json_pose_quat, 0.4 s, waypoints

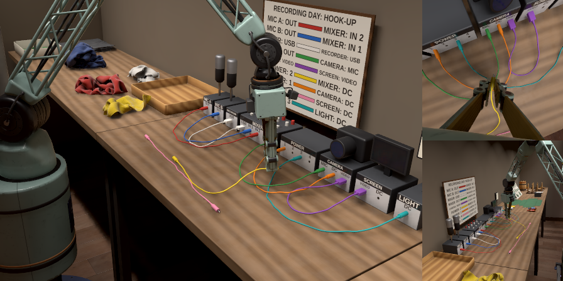R 712 -311 80, 9 -5 -99, -31 -95 2, 10. Base. Camera 106 -1404 686, 33 86 -40, 94 -35 1
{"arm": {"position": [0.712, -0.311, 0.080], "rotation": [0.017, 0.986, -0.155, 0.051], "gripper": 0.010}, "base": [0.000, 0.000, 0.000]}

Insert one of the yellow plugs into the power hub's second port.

{"arm": {"position": [0.786, -0.212, 0.070], "rotation": [-0.005, 0.997, 0.059, 0.055], "gripper": 0.006}}
